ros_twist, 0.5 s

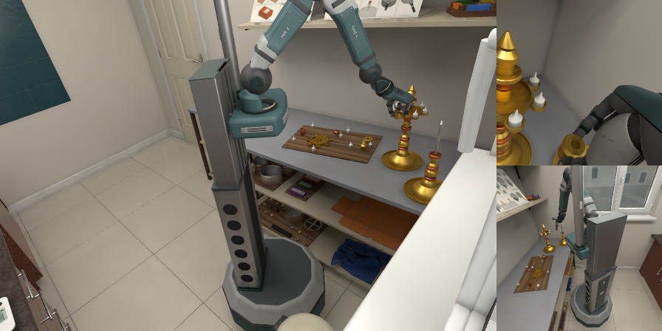R 583 132 315, 6 30 -95, 98 -20 0, 13, tips 15 28 124, 15 66 125, 6 45 63. Base. Camera 244 -1036 865, -21 82 -53, 98 15 -15

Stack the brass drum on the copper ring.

twist: {linear: {x: 0.120, y: -0.174, z: 0.073}, angular: {x: 0.01, y: 0.00, z: -0.34}}
gripper: {position: 0.000}
thumb: {thumb_x: 0.000, thumb_y: 0.000, thumb_z: 0.000}
index: {index_x: 0.000, index_y: 0.000, index_z: 0.000}
middle: {middle_x: 0.000, middle_y: 0.000, middle_z: 0.000}
cmd_vel: {linear: {x: 0.000, y: 0.000}, angular: {z: 0.000}}
